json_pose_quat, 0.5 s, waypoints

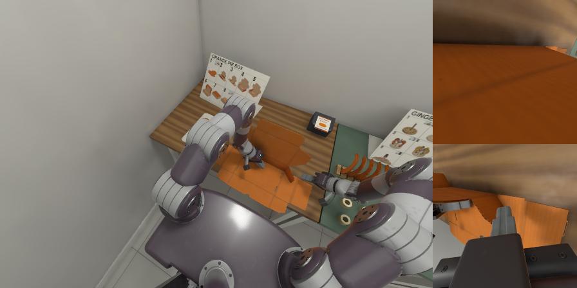R 474 -192 72, 27 63 -73, 22 -78 -59, 0. L 459 9 16, 15 -64 -76, -1 -77 64, 0. Base. Camera 0 33 840, 47 27 -84, 50 -87 0
{"right": {"position": [0.474, -0.192, 0.072], "rotation": [0.330, -0.927, -0.058, -0.168], "gripper": 0.000}, "left": {"position": [0.459, 0.009, 0.016], "rotation": [0.342, 0.937, 0.022, 0.069], "gripper": 0.000}, "base": [0.000, 0.000, 0.000]}

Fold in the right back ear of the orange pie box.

{"right": {"position": [0.479, -0.177, 0.040], "rotation": [0.333, -0.931, 0.053, -0.142]}, "left": {"position": [0.461, 0.010, 0.008], "rotation": [0.335, 0.939, 0.021, 0.073]}}
